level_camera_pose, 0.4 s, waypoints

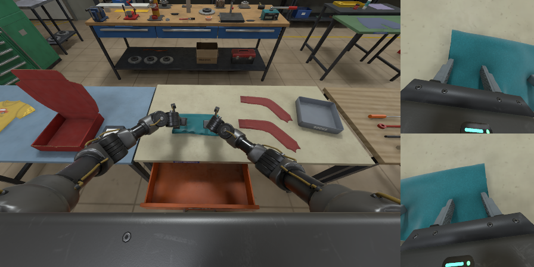R 73 697 565, -1 76 65, 100 0 2, 62. L -130 697 577, 6 81 59, 99 0 -10, 62. Base. Head 0 55. Camera 1564, 0 82 57, 100 0 0
R518674391499576565600500502062 L468674394506581559599500490062 B500500500 E500500

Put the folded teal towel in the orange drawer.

R516676391499576565600500502052 L470676394506581559600500490055
